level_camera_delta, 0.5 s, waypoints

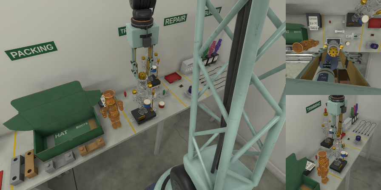R -3 448 599, 0 100 -1, 93 0 38, 55. Camera 1566, 0 72 70, 100 0 0

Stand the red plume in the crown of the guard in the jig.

R485463525502512500500
